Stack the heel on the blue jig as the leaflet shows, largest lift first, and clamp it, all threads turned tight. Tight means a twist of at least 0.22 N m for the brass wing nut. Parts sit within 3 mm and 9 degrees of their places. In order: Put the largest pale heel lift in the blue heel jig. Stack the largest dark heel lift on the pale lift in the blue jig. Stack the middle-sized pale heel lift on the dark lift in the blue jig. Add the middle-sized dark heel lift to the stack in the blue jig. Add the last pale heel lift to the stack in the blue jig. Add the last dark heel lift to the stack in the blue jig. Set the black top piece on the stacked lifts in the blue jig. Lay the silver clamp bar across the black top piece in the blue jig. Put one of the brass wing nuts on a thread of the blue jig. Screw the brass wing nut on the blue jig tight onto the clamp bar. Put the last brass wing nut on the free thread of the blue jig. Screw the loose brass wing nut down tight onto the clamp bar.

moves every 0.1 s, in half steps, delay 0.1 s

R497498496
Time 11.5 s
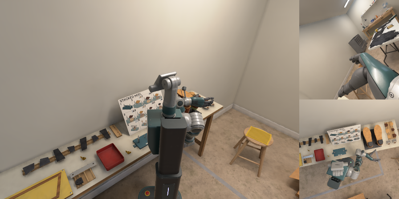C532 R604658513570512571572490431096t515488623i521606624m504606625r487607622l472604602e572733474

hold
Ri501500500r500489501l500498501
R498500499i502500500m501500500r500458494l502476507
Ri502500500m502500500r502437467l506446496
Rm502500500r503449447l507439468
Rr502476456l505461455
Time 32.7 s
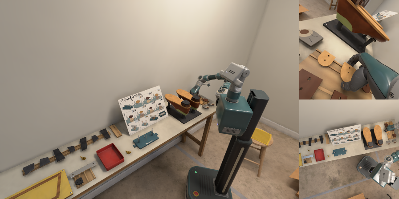C532 R620728623500600500421500439059t515509625i524583626m506583625r490540566l479539560e682644584

Rt500499500i500495500m500501500
Rt500504500i500499500m500499500l500500499
Rt500509500i500498500m500497499r500501498l500500498
R499496497t500514499i500497500m500494499r500500497l501500497
R499482497t500512499i500495500r500500497
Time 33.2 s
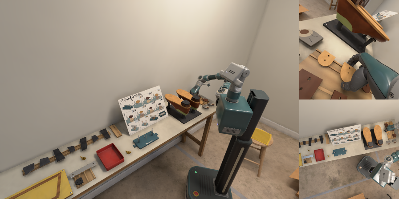C532 R620728623500600500421500439058t515509625i524582626m506582626r490540566l478539559e682644584

R501462498t500512499i499494499m500493499r500500497l501501497
R501428498i499493499r500500497
R499398497501500503500t501511499r500500497l501500498
R489374495502498505500t501512499i500494500r500500497l500500498
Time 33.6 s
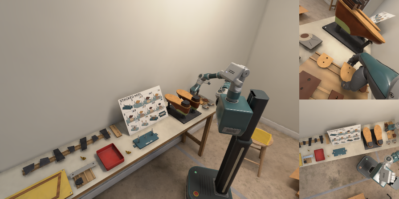C532 R620721623500600500421500439056t515510624i523582625m506582625r490540562l479540556e684642583

R477364489501498512500
R456368481501498521500r500501497l500500498e512488488
R437380474501496529500e507498495
R416400467502494538500l500501498e505528503
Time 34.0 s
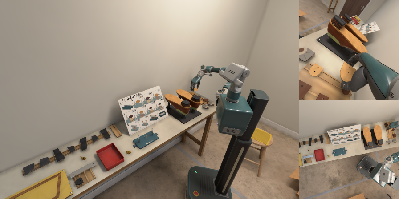C532 R615695621493600501422495438056t515510624i524581626m506581625r490540559l479540553e689638579

R404416461502494547500e501548512
R396428457501494549500r499501499e494560517
R394430454499492548500e486560520
R392436444495492542500
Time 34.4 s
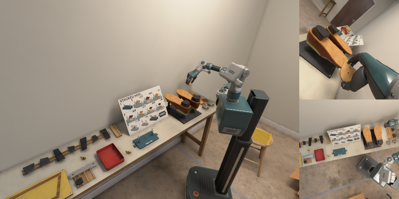C532 R596677614464593502429474434056t515510624i524581626m506581625r490541557l478541552e690644580

R391442437493492534500r500501499l500501499
R392450424488490521500
R392458415482488509500
R396470406477486498500
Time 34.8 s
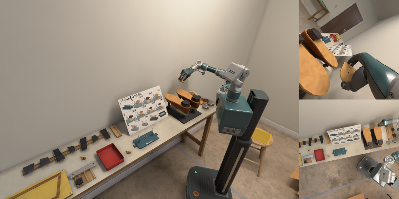C532 R574664602443582495441456432056t515510624i524581626m506581625r490542556l478542551e682651585

R402480400473486487500
R410488392471486477500
R414492388470486470500
R418494385473490469500
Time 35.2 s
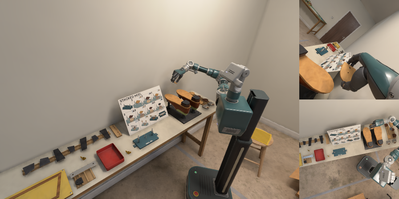C532 R554660582451583475444448435056t515510624i524581626m506581625r490542556l478542551e664653594

R418494383477496469500
R420490380482504473500
R424486377485508475500
R426484376491514478500
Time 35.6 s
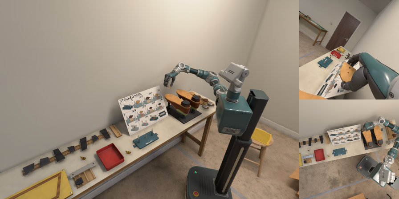C532 R537659559471586459436450442056t515510624i524581626m506581625r490542556l478542551e641657598

R426482376494520480500
R428480377498526481500
R429480375501530483500e398464473
R431482376503536484500e397448464
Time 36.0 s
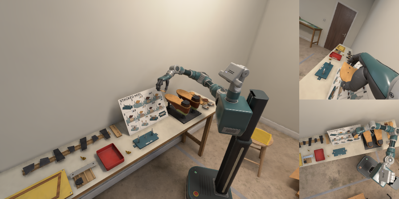C532 R522656534479588457422458453056t515510624i524581626m506581625r490542556l478542551e620657595

R433488375506540483500e393438451
R436504379508548484500
R438518384510556483500
R444536395513564482500
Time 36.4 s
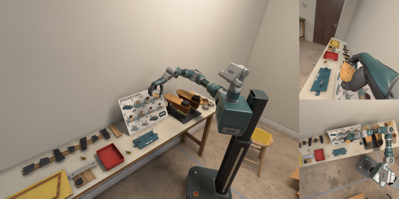C532 R508654510480592465408470474056t515510624i524581626m506581625r490542556l478542551e597645586

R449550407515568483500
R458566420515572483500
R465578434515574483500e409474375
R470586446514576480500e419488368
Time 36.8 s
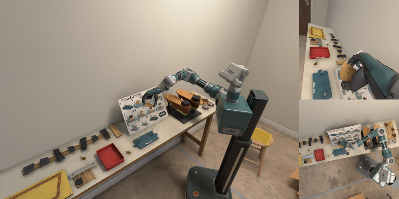C532 R497664491480596482403483515056t515510624i524581626m506581625r490542556l478542551e575636566

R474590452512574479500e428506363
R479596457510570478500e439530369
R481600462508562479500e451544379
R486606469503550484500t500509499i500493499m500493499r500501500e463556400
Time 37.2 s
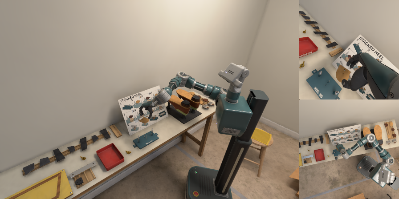C532 R492682482490599497420494560043t516519624i524577625m506576625r490542556l478542551e560636539

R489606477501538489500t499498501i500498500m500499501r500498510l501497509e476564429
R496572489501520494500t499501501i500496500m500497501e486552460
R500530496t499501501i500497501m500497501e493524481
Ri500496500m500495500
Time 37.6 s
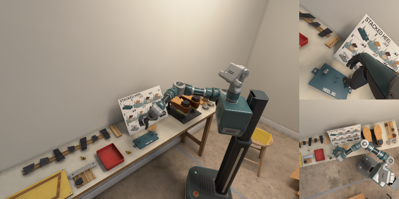C532 R489702477499600500439500579036t515522624i523573625m506573625r490540563l479539557e555648524

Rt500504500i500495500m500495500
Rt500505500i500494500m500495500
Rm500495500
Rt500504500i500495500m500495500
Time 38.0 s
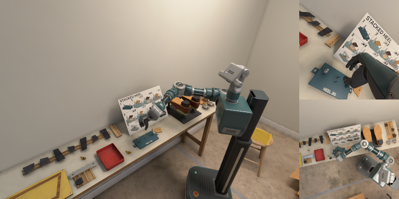C532 R489702477499600500439499579025t515527624i524567626m506567625r490540566l479539560e555648524

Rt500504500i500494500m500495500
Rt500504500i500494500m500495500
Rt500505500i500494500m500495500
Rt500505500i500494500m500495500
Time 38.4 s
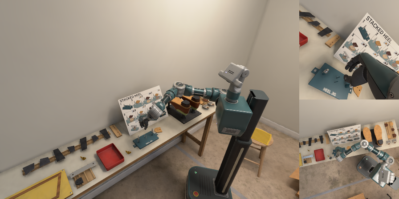C532 R489702477499600500439499579013t515532625i524560626m506560625r490540566l479539560e555648524

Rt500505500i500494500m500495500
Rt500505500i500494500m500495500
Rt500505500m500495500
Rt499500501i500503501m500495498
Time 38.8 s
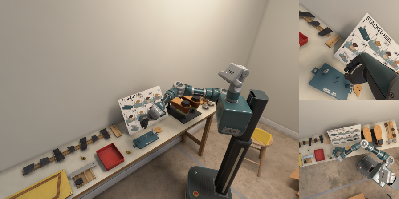C532 R489702477499600500439499579001t515538625i524553626m506554626r490540566l479539560e555648524

Rt499484503i501518503m499490488
Rt499467502i498535502m499487469
Rt501460499i494542499m501492461
Rt501469497i493535496m501502464
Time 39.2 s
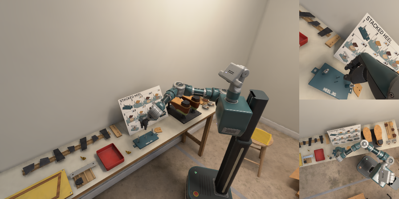C532 R489702477499600500439499579014t514525627i524566629m505541611r490540566l479539560e555648524

Rt500477496i494521496m501505480
Rt500487497i497516496
Ri498511497m500501498
hold
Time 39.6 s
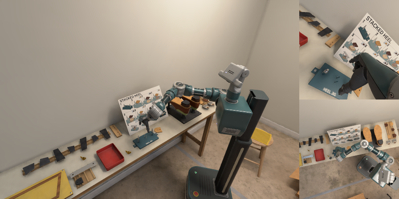C532 R489702477499600500439499579068t515489623i516602625m506543575r490540566l479539560e555648524

Rt500501500i499498500
R511500496502496505500t500506501i500492501
R523498493503492512500t500512501i500488501
R545496488504484529500t500514500i500492499
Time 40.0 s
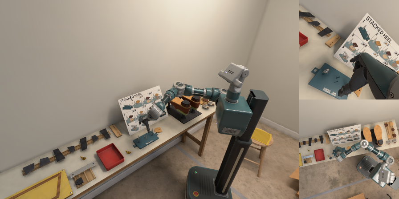C532 R490702477498600500438499579066t515490624i515598626m506543575r490540566l479539560e555648524

R568494484504474542500t500512496
R588496478503466555500t500505499i500499498
R598498476500462560500t500503499i500498499e513490551
R602500476495460562500t500504502i500494500m500500498r500500499l500500499e511494536
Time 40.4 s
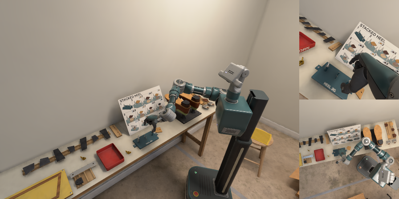C532 R500701474471596501430478568046t516505622i515590625m506543575r490540566l479539560e557646534

R601500475490460562500t500500499i500498497m500500499r500500501l500501500
R596500475488460558500t500501501i500498500r500500501e502540523
R586500477485464550500t500505501i500496500m500500498r500500499l500500499e503576526
R566500483486472538500t500499498i500502499m500500501r500500499l501500500
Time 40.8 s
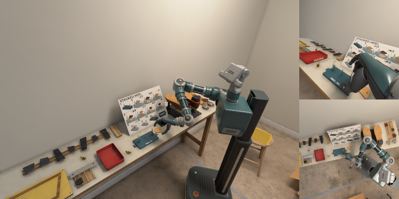C532 R521700468433572480430448548043t516507623i515586624m506543574r490540566l479539559e559652541

R543500489490482526500t500501500i500499499m500500501
R521500492495492515500t500503500i500496499m500500499r500500498l500500499e507550517
Rt500508501i500491500m500500497r500500497l500500497
Ri500493499m500500497
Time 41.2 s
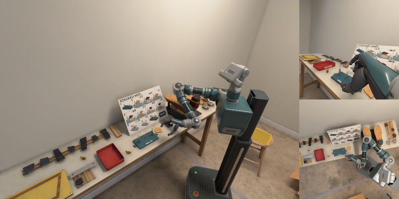C532 R528699466425559469434439544040t516509623i515584623m506543574r490540565l479539559e559659543

Rm500500497r500500497l501501497
Rm500500497r500500497
Rm500500497l501501498
Rm500500497r500500497l500500498
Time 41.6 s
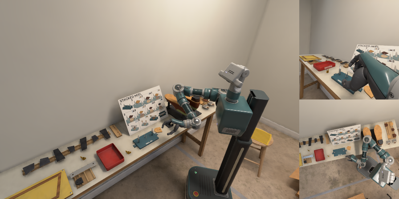C532 R528699466425558469434439544029t516516623i515577622m506544569r490540561l479540555e560662544

Rm500500497l500500498
R503502499m500500497r500501497l500500498
Rm500500497l500501498
Rm500501498
Rm500501498r500501499l500501499
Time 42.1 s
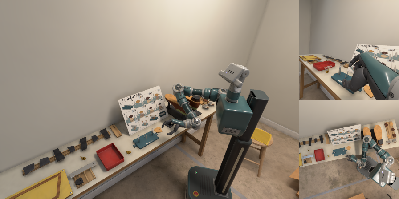C532 R528700466425559469434439544029t516516623i515577622m506544565r490541557l479541552e560662544

Rm500501499
Rr499502499 B502500500
B509497499
B521494498
R498500499 B534490497
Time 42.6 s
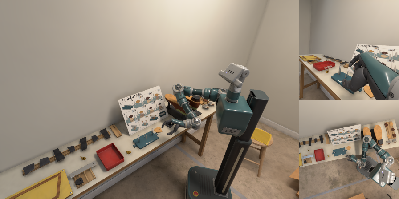C532 R528699466425558469434439544030t516516623i515577622m506545563r490543556l478542551e559662544

B544488496
B548487496
B548487496
B544488496
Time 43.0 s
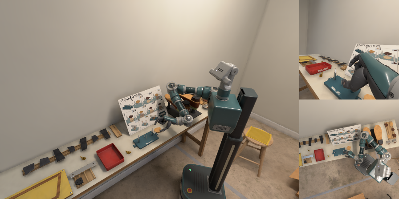C532 R513700475425559470435439545030t516516623i515577622m506545563r490543556l478542551e545662553

B536490496
B525493497
B511497499
R504498495
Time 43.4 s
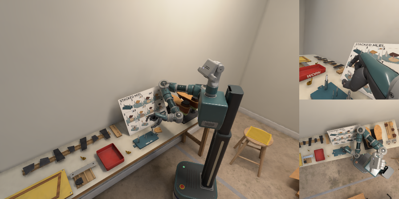C532 R499700485425559470435440546030t516516623i515577622m506545563r490543556l478542551e532662561

hold
hold
hold
hold
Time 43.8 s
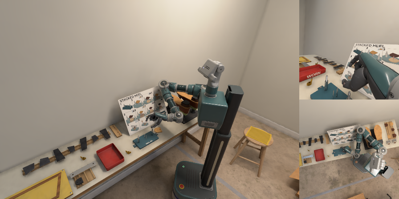C532 R499699484424558470435439546030t516516623i515577622m506545563r490543556l478542551e532662562

hold
hold
hold
R505502504503494493500
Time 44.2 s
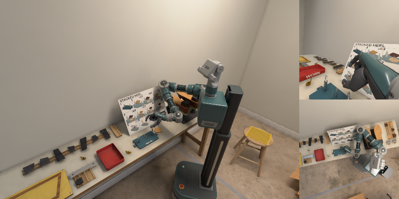C532 R499699485425559470435439546030t516516623i515577622m506545563r490543556l478542551e532662562

R509506513508488484500
R516512527516478468500
R522516537524468454500e553420589
R527520546535460446500
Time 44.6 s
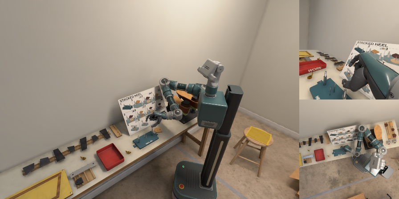C532 R500701487434568468425445537030t516516623i515577622m506545563r490543556l478542551e535657569

R530522548541456442500
R531526546545456444500
R531532542547458449500e547402518
R527550535542462458500e520428490
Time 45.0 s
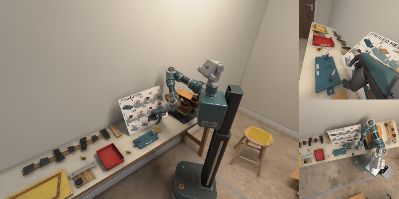C532 R507707497473594477404473501030t516516623i515577622m506545563r490543556l478542551e548638585

R523566526537470469500e494460475
R515564516525480481500
R507550508
R505528503504498497500
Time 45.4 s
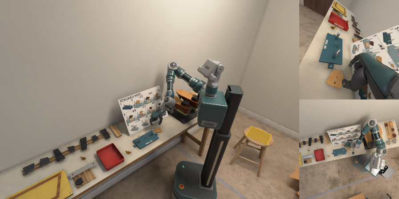C532 R513720504499600499403499476030t516516623i515577622m506545563r490543556l478542551e548630581

hold
R502500496
hold
hold
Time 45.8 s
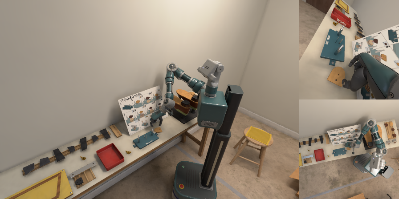C532 R513722505500600500403500476030t516516623i515577622m506545563r490543556l478542551e548631581

hold
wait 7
R510500489500498500500
R515500483500496500500
R518504480500496500500
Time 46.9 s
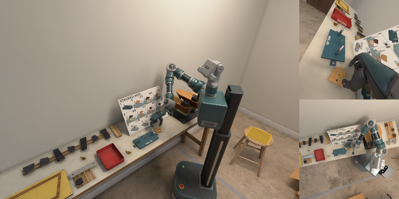C532 R514722504500600500403500475030t516516623i515577622m506545563r490543556l478542551e548631581

R518508482500496500500
R513512486
R506514492
R504520497
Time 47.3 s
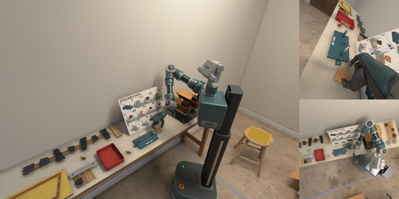C532 R517724501500600500404500473030t516516623i515577622m506545563r490543556l478542551e546633579

R504526497
R504522497e493514497
R501514498
R499506497
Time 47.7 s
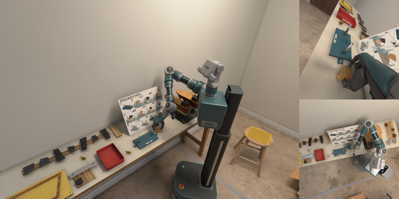C532 R517729501500600500404500473030t516516623i515577622m506545563r490543556l478542551e544637579

hold
hold
R503504499t500497500i500503501
R503508499t500500499i500501501
R503512499t500501500i500499500
